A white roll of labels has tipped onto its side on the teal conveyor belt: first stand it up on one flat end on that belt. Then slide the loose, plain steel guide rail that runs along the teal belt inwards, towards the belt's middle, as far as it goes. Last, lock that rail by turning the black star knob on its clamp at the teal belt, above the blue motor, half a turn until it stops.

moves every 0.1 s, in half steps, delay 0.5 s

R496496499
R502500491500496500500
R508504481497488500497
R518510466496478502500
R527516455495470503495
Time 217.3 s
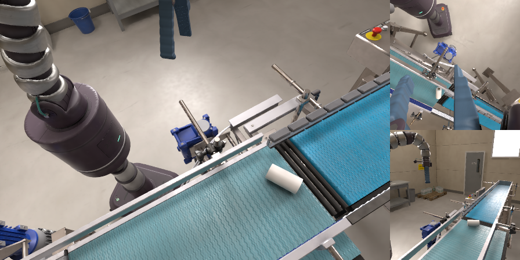C557 R482602400500600500530500595116e424519391

R531520447492464504500
R532520446493462502500
R529516446492464501500
R530518445492464501495
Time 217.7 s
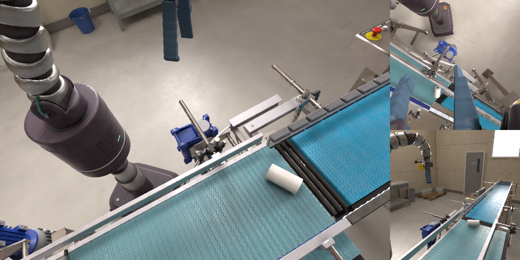C557 R483603398500600498524502597113e426519391

R530520445490462502500
R532520443490464502500
R533518444492464501500
R532518446492462501496
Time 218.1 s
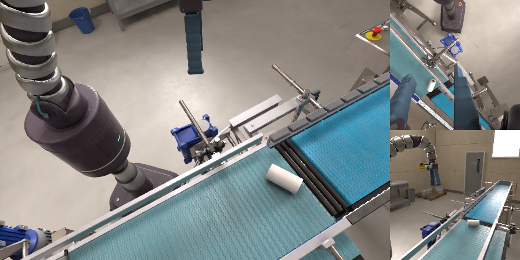C557 R491608387498600494497506600111e434524387

R532518446492464501500
R535518446492464501500
R535518446492464501500
R533520447492462501496
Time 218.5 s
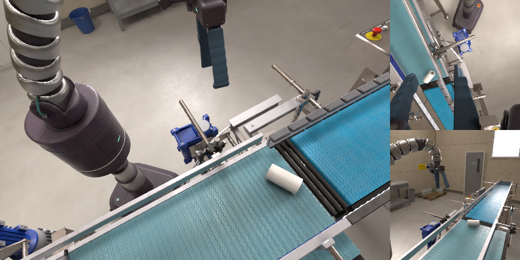C557 R499613375497599487470512595106e442529384

R532520446492462501500
R532518446492462501500
R533516447492464501500
R535516446490464500495
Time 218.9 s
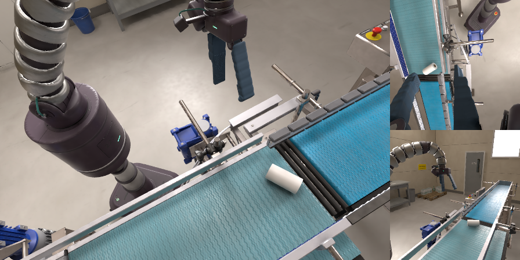C557 R507618363499598481444515582102e448534380

R536518447490462500500
R535518448492462501500
R533518447492464501500
R533518447492464501496
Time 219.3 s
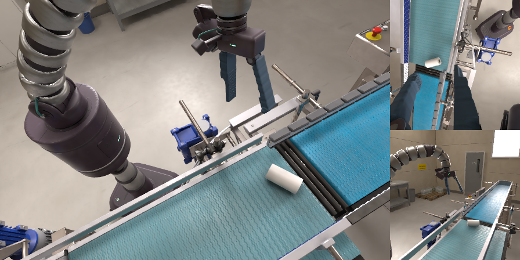C557 R514623351502597477423517562098e454539375

R536516447492462501500
R536518447493462499500
R535520448493462499500
R533516447490462500496
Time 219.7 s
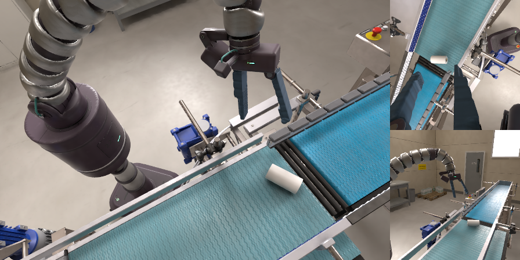C557 R523628340507596472409517537093e459545370

R534516450490462500500
R533520454493464499500
R529528459493462499500
R525534464492462501500
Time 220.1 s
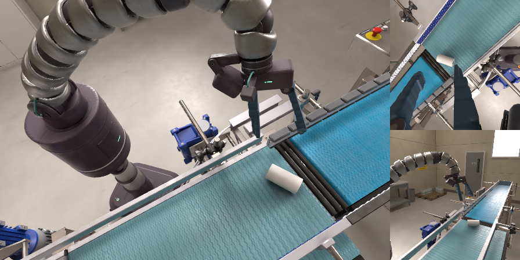C557 R531633328513595471402516509089e463551364

R520536470492462501500
R516540477492462501497
R511544483493462499500
R508548491493464499500
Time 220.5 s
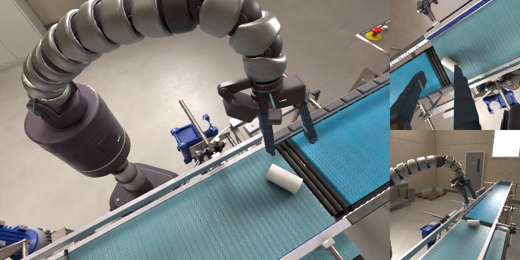C557 R538638317519593470403514481085e466557357

R505554494493462499500
R503556500492462501500
R497560503493464502500
R501558506494464501500
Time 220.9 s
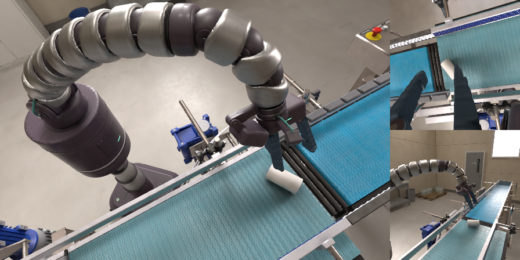C557 R543647311525592471412509454082e467562351

R499552504494468501500
R497538503496476499500
R499516502498486499500
R496504502
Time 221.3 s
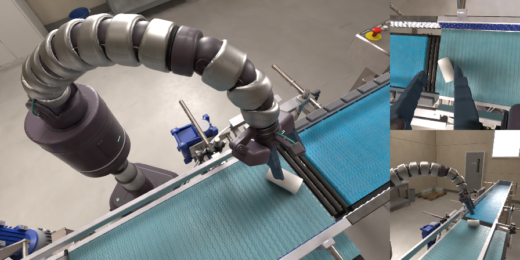C557 R544661310531591473428504431082e467566348

hold
hold
hold
hold
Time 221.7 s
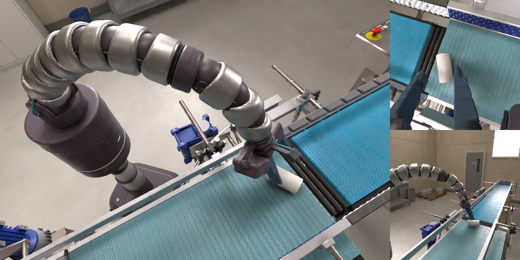C557 R544671310535591477444500417082e467571345

hold
R496494502
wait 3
R503514500
R510532498498502499497
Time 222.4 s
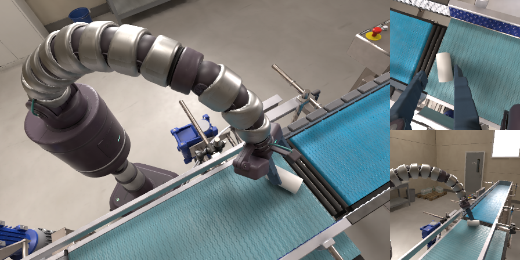C557 R544672310535591477445500416082e466572345

R515546497
R517552498498502499494
R514546499
R514532499
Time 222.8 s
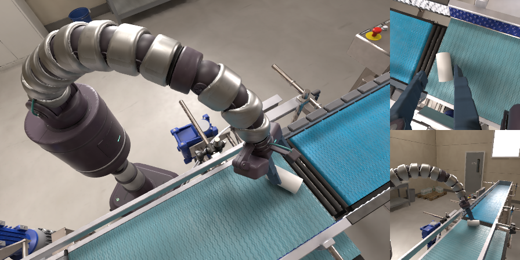C557 R544671310535591477445500416082e466571345

R508526499
R506526502
R503514503
R499502502501500498497
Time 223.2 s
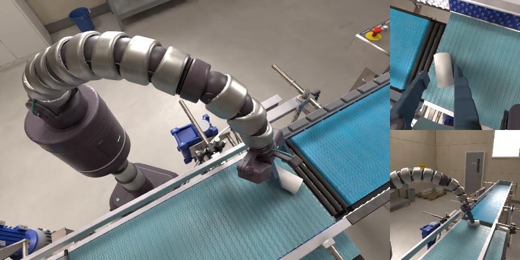C557 R547681310534591476444499417076e471580344

R497494500
R497496500500500500467
hold
hold
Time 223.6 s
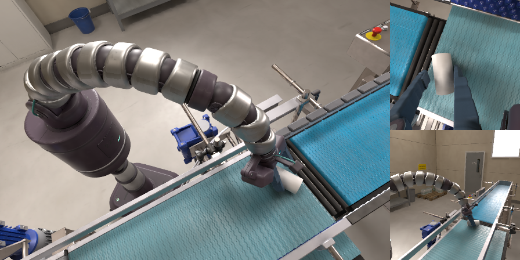C557 R550689310534591476444499417076e473587344

hold
hold
hold
R494478501506504499500
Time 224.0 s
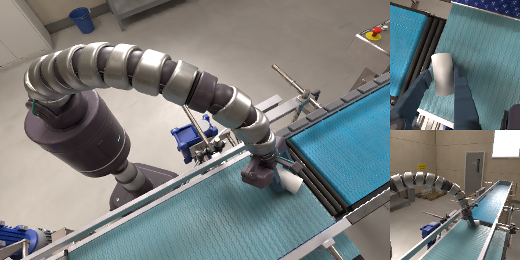C557 R550689310534591476444500417063e473587344

R492462501513510500500
R487462500522516502500
R483476499529522503500
R484480497532524503500
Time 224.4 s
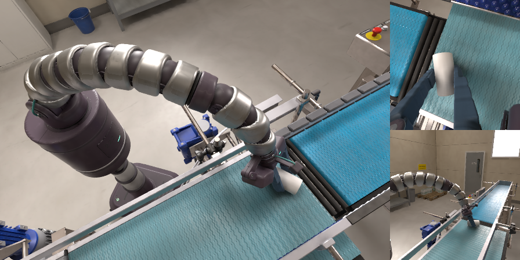C557 R550689310534591476444500417055e474587344

R481484498530524504500
R483482499532522503500
R482486500532522503500
R483484499532524503500
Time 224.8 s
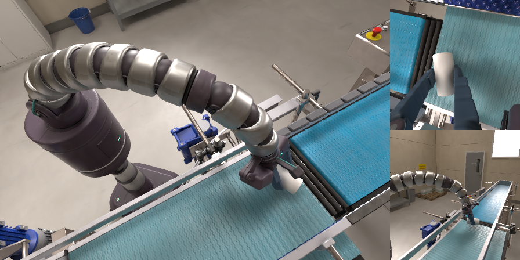C557 R548684310532594484436509423055e472584341

R480488499530524504500
R484486500532524503500
R484488500532524503500
R486490499532522503500
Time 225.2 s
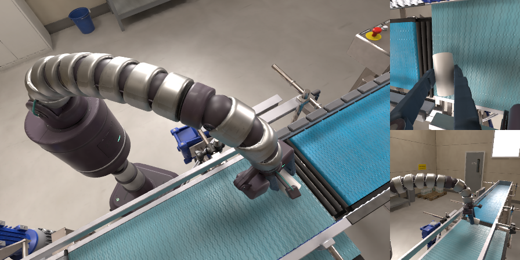C557 R545681309528596501424523439055e471585332

R484494500532522503500
R486492501532522503500e480554439
R486494501532524503500e478546435
R484494500532524503500e471544435
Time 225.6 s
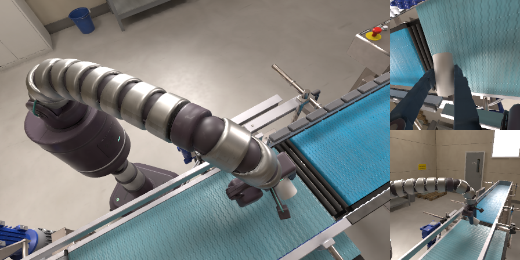C557 R541679309527595518414532461055e469590323

R485494503533524501500e468546432
R486492501533524501500e469550443
R484490500533522501500e472546456
R486492501533524501500e473536460
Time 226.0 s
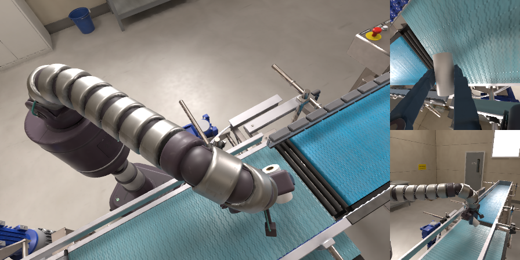C557 R538678308529590534408536484055e466599312

R486496504532524503500e476524467
R485494503532524503500e476516470
R487488500529522503500e478514474
R487496503530522504500e479520475
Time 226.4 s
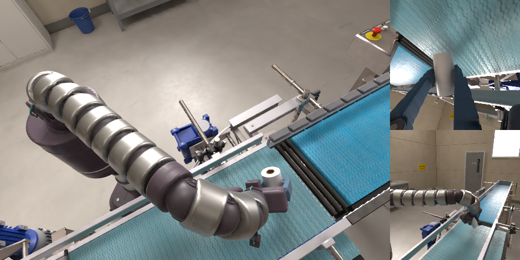C557 R536677308534581548407534509055e459605301

R493494502530522504500e479522475
R495498503530522504500
R496500505530522501500
R499500504530522501500
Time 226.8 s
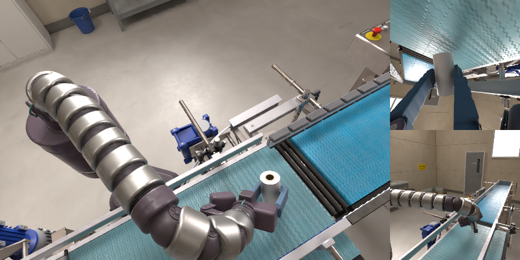C557 R533677307543568559410527534055e453608293

R499500504529522503500
R500498503522518502500
R497496503514512501500
hold
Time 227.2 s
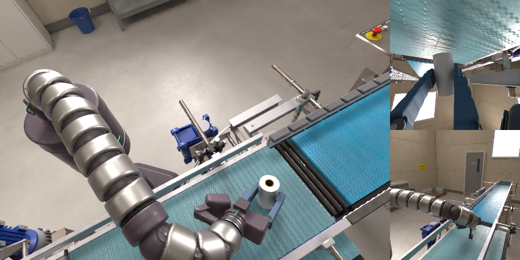C557 R532677307551555566417514553055e448611289

R497494503502500501500
hold
hold
hold
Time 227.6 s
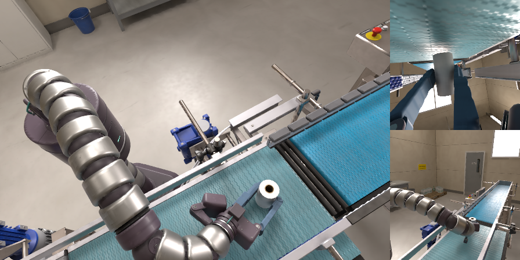C557 R532678308561543567426501567055e444614287

hold
R501496506
hold
hold
R497494503
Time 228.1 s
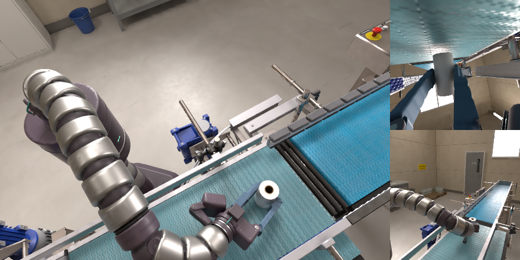C557 R532678308561542567427499568055e443615286

hold
hold
R497498503
R497504503
R500506503
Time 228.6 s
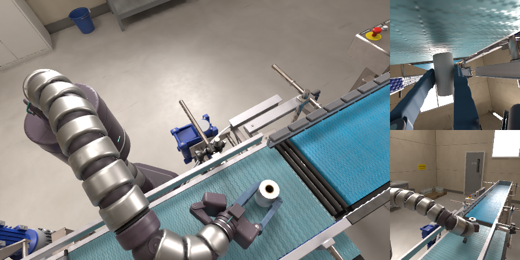C557 R532678308561542567426499568055e443615287

R500508503
R497508503
R497508503
R497508503
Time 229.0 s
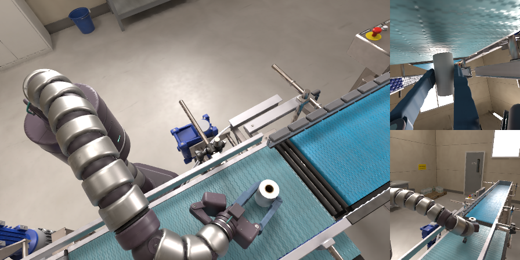C557 R532678308561542567426499568055e443614287

R497508503
R497508503
R497496503
hold
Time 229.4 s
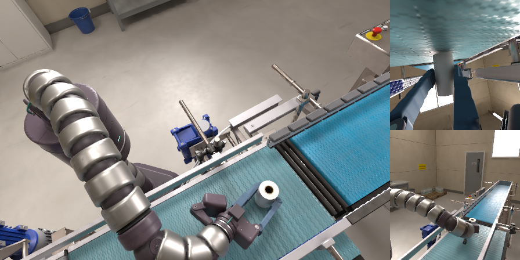C557 R532680308561542567426499568055e444617287

hold
hold
hold
hold
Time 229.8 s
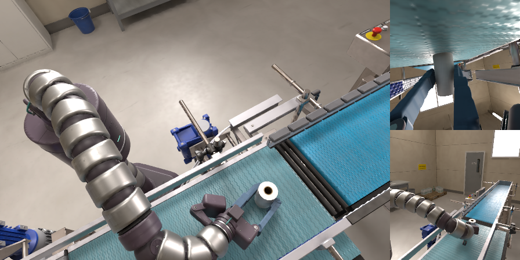C557 R532682308562542567426501568055e444618287

R499496504500500500521
hold
hold
hold
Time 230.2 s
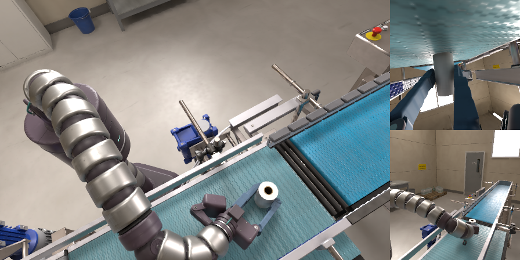C557 R532682308561542567426500568055e444618287

R497496503
R495480506499502502500
R491462508496502505500
R491436508491506511500e498408524
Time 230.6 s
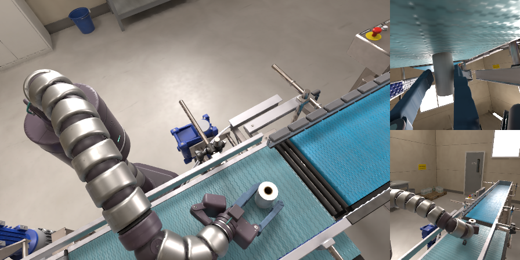C557 R532681308561542567426500568074e444618287

R492418506485510518497e500378541
R480418512482510522500e490370544
R460438511485508521500
R443452515485508521500
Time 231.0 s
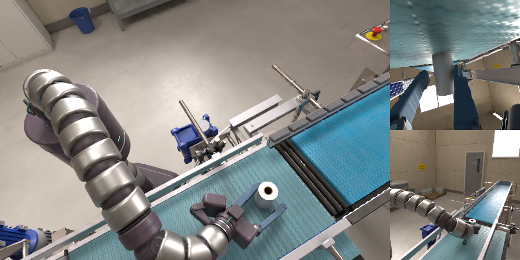C557 R532680309562542566427499568076e443616287

R425468518485508521500
R407482524485508521495
R396490526484508523500
R390490526485508524497
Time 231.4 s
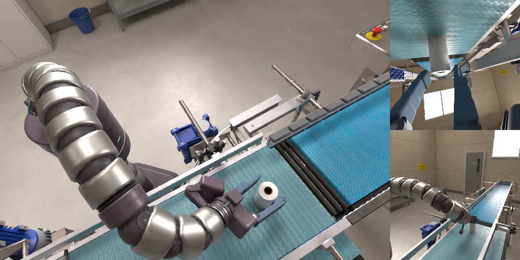C557 R529666310561554557433498574073e441591294

R390490526487508525500
R389492528486508527497
R396500523484508526500e478436570
R407514519484508526500
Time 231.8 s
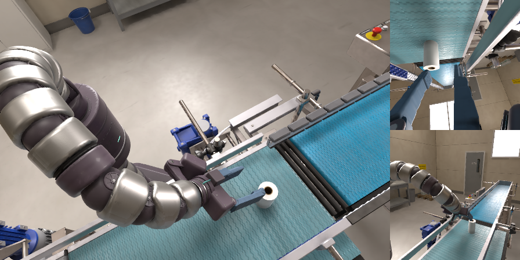C557 R514659314558568546440498580068e428568302

R433536512489506522500
R465554505492504519500
R486558499494502513500
R494548501495502509497
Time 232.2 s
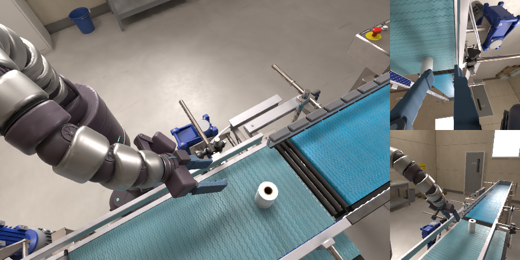C557 R491658319550580532448499585062e414551313

R496528499
R497508500497502503500
R497498503
hold
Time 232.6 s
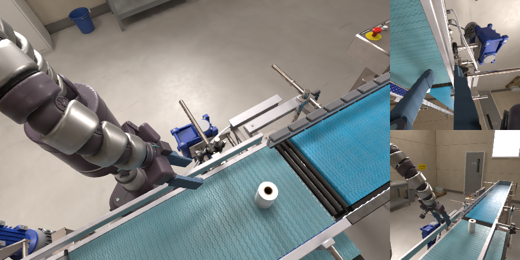C557 R477665322541589522453500588062e413547322

hold
hold
hold
hold
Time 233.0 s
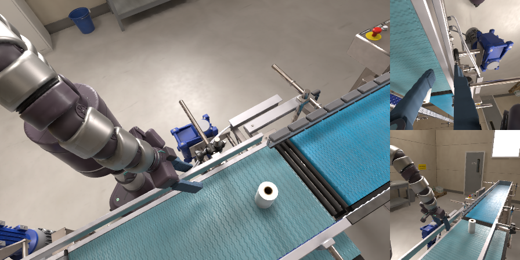C557 R476672321538591520454500589059e417551321

hold
R499498502
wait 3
R500496500
R501496496
R502498494
R502498491
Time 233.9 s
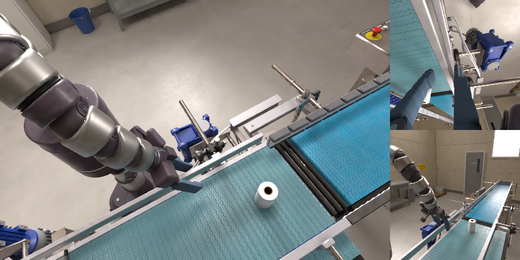C557 R476672321537591519454500589059e417551322

R503496490
R503496490
R505498491
R506498489
R507496485
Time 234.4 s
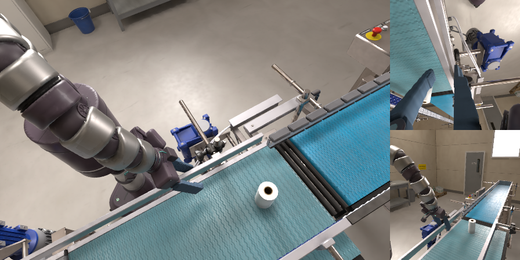C557 R477672320537591520454500589059e418551321

R507496482
R506496484
R504496485
R504496485
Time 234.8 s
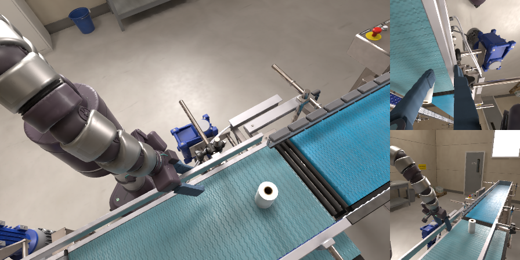C557 R477672319537591520454499589059e419552320

R504496485
R504496485
R504496485
R506496487
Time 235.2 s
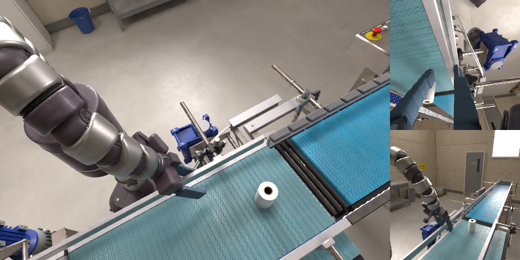C557 R479673317537591520454499589059e420553319

R507496485
R506494484
R506494484
R506496484
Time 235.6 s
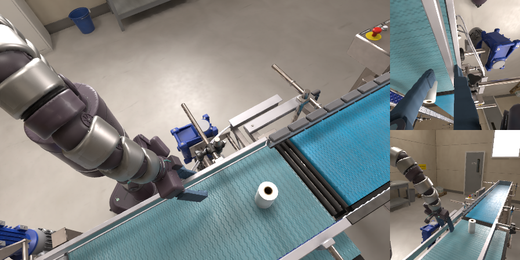C557 R480673314537591520454499589059e421553318

R506496484e508502499
R506496484
R497496500
R499496502
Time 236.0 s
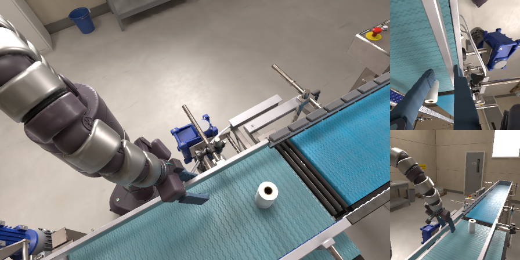C557 R481673312537591520454499589059e421554316

hold
hold
R497496500
hold
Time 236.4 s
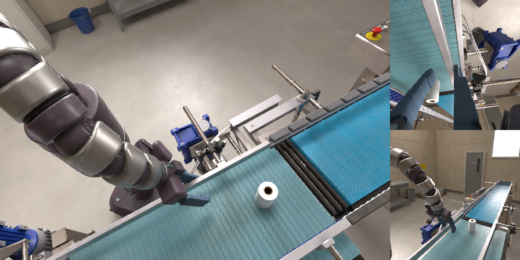C557 R482673311537591520454499589059e423554316

R498486506501502498500
R497466516507504495500
R496448533513506490500
R492434550521508484500
